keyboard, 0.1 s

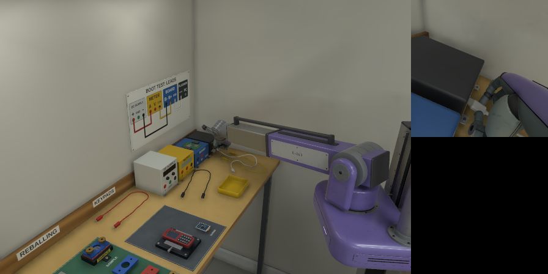R 58 822 1624, -30 94 15, 54 4 84, 0, tips 17 35 103, 19 61 104, 7 32 70, -8 28 64, -17 31 56. Base. Camera 845, 0 41 91, 100 0 0

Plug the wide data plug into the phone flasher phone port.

> d1 r1 k2 l2
